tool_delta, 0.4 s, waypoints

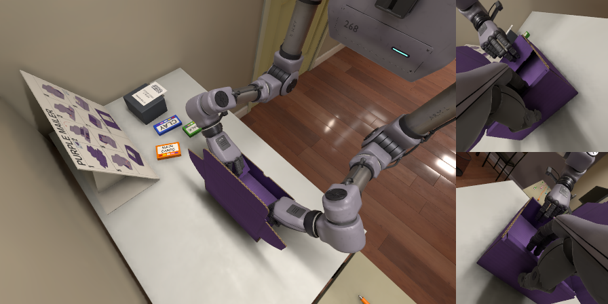R 35 683 357, 4 97 -23, 69 -20 -69, 40, tips 15 18 125, 23 73 125, 5 74 125, -11 40 65, -27 38 59. L 178 702 199, -23 97 -5, 66 12 -74, 3, tips 15 -37 124, 21 -55 125, 5 -55 125, -12 -43 56, -28 -40 51. Base. Camera 746, 4 85 52, 100 -4 0

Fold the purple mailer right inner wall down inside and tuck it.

R502493505507493499475t501514498i499492499m500493498r500500496l500500498 L501500501500500500497t505473488i499516493m500513493r500500501l500499500 B500500500
